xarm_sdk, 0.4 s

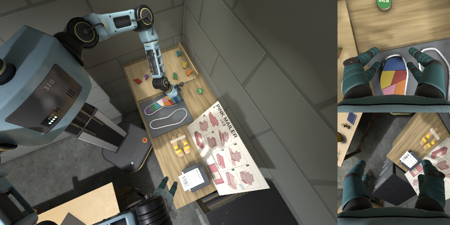R 552 -112 358, 0 0 -100, 0 100 0, 112, tips 19 -66 131, 19 66 131, -19 66 131, -19 -66 131. L 366 418 58, 37 28 -89, 62 -79 1, 61, tips 19 39 131, 19 -39 131, -19 -39 131, -19 39 131. Base. Camera 561 -11 975, -20 30 -93, 89 45 -5
right.set_servo_cartesian([552.1, -112.5, 357.6, -179.9, -0.2, -180.0])
right.set_gripper_position(850)
right.move_thumb(18.6, -65.9, 131.2)
right.move_index(18.6, 65.7, 131.2)
right.move_middle(-18.6, 65.7, 131.2)
right.move_ring(-18.6, -65.7, 131.2)
left.set_servo_cartesian([366.1, 417.5, 57.9, 179.5, -27.4, 38.5])
left.set_gripper_position(467)
left.move_thumb(18.6, 38.6, 130.7)
left.move_index(18.6, -39.0, 131.2)
left.move_middle(-18.6, -38.8, 130.7)
left.move_ring(-18.6, 38.9, 130.9)
base.move(0.0, 0.0, 0.0)

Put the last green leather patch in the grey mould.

right.set_servo_cartesian([551.4, -112.3, 357.9, -180.0, -0.1, -180.0])
left.set_servo_cartesian([312.3, 506.3, 86.6, 177.4, -18.2, 79.6])
left.set_gripper_position(380)
left.move_thumb(18.6, 31.7, 130.8)
left.move_index(18.6, -32.7, 131.2)
left.move_middle(-18.6, -32.3, 130.7)
left.move_ring(-18.6, 32.4, 131.0)
base.move(0.1, -0.1, 0.0)
